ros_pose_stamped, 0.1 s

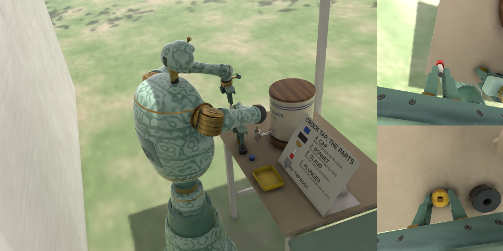R 419 39 18, 0 0 -100, -30 -95 0, 32. L 503 212 173, 9 -3 -100, -31 -95 0, 11. Base. Camera -660 -1300 1341, 41 72 -56, 82 -56 -13
right_pose: {position: {x: 0.4190, y: 0.0394, z: 0.0181}, orientation: {x: 0.988, y: -0.153, z: -0.002, w: 0.001}}
right_gripper: {position: 0.0320}
left_pose: {position: {x: 0.5029, y: 0.2123, z: 0.1730}, orientation: {x: 0.987, y: -0.156, z: 0.047, w: 0.008}}
left_gripper: {position: 0.0107}
base: {forward: 0.0000, left: 0.0000, turn_left: 0.000}

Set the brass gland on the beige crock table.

right_pose: {position: {x: 0.4187, y: 0.0390, z: 0.0167}, orientation: {x: 0.988, y: -0.153, z: -0.002, w: 0.000}}
right_gripper: {position: 0.0480}
left_pose: {position: {x: 0.5030, y: 0.2122, z: 0.1730}, orientation: {x: 0.987, y: -0.156, z: 0.046, w: 0.008}}
left_gripper: {position: 0.0002}
base: {forward: 0.0001, left: 0.0000, turn_left: 0.000}
